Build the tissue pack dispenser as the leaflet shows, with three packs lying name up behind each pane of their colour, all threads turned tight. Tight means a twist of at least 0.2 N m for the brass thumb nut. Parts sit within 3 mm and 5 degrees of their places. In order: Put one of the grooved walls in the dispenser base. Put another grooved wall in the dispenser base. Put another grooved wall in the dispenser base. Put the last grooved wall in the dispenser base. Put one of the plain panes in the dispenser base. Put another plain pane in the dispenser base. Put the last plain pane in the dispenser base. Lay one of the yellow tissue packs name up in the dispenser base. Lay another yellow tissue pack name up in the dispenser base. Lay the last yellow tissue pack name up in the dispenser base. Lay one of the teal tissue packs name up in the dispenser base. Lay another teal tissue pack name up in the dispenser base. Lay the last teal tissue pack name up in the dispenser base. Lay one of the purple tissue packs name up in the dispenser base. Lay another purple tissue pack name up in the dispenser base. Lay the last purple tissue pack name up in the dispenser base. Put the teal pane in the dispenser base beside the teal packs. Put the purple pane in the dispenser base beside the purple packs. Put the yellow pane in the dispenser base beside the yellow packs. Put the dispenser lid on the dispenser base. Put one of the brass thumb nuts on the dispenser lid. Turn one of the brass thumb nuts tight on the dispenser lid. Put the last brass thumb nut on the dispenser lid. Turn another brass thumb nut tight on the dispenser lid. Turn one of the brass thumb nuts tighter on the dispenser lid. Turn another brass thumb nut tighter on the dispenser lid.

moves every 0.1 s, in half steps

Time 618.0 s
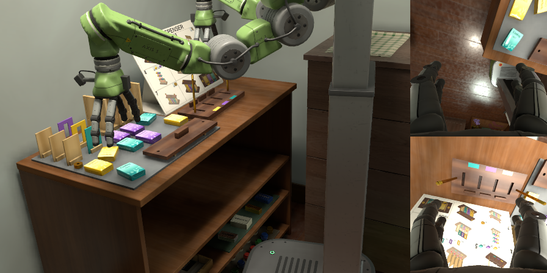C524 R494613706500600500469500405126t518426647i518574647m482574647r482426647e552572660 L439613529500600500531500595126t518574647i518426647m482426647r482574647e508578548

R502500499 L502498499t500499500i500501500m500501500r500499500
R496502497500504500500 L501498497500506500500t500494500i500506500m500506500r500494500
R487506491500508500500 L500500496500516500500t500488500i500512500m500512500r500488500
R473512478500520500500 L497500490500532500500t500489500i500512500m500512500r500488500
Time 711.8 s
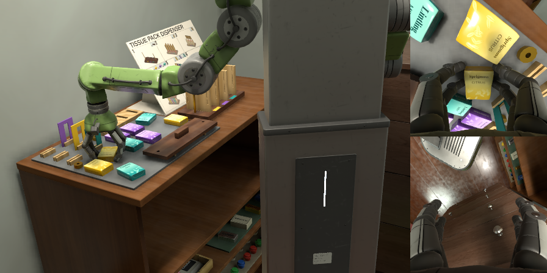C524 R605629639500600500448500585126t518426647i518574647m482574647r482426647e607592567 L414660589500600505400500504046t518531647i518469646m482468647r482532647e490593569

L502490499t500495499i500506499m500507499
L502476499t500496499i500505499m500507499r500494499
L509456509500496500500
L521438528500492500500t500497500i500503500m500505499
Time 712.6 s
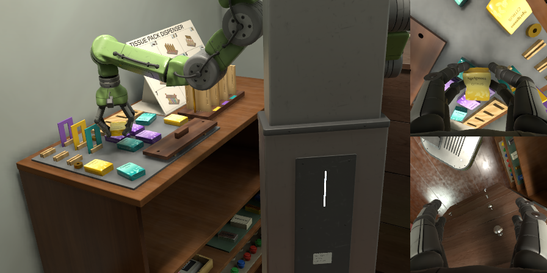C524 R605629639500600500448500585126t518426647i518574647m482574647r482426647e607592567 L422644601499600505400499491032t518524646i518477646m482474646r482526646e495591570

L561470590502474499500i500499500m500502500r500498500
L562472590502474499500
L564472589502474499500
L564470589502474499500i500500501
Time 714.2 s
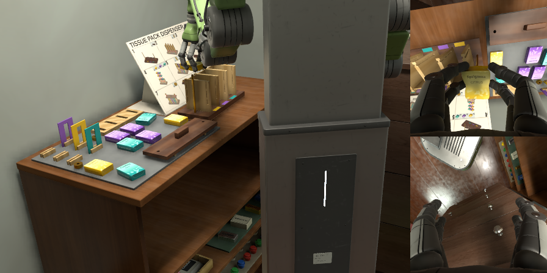C524 R605629639500600500448500585126t518426647i518574647m482574647r482426647e607592567 L487615665492600505436499423032t518524646i518476647m482474647r482527647e504583592

L597514532502476499500
L584528525502480499500
L557534516502486499500
L528534506502492499500
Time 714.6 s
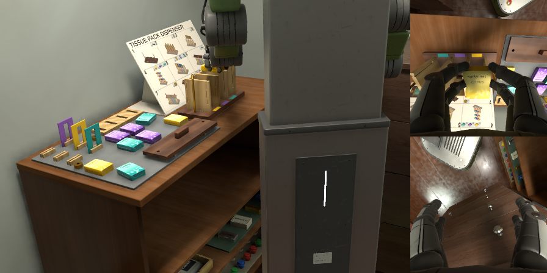C524 R605629639500600500448500585126t518426647i518574647m482574647r482426647e607592567 L503619670491600504448499415032t518524646i518476647m482474647r482527647e509586597

L507524501
L499512498
hold
hold
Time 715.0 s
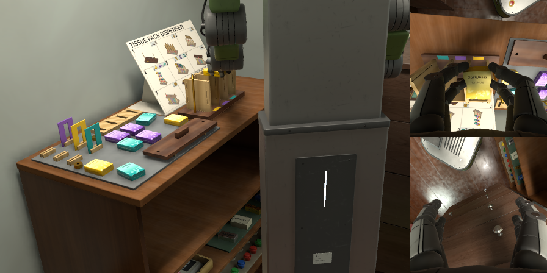C524 R605629639500600500448500585126t518426647i518574647m482574647r482426647e607592567 L505624671492600504450499413032t518524646i518476647m482474647r482527647e509589596

hold
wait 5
L499498498
hold
L499510498
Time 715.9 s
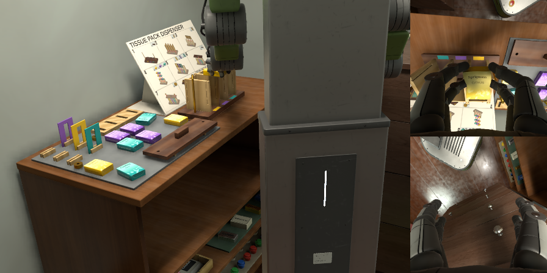C524 R605629639500600500448500585126t518426647i518574647m482574647r482426647e607592567 L505624671492600504450500414032t518524646i518476647m482474647r482527647e509589596

L498528496500502500500
L498550496
L499566498
L499576498503500501500
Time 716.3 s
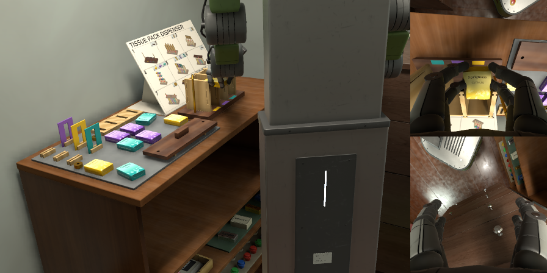C524 R605629639500600500448500585126t518426647i518574647m482574647r482426647e607592567 L505635671492600504449499414032t518524646i518476647m482474647r482527647e509593595

L497582499
L497580499
L497574499
L499558498
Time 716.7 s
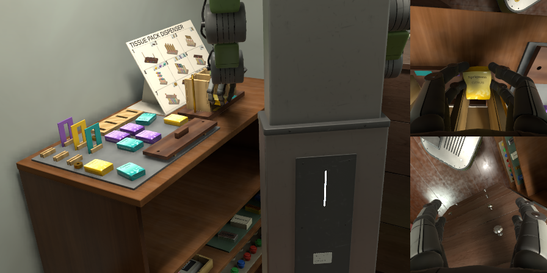C524 R605629639500600500448500585126t518426647i518574647m482574647r482426647e607592567 L504650671491600505449500414032t518524646i518476647m482474647r482527647e509597592

L501540497
L501520497
hold
hold
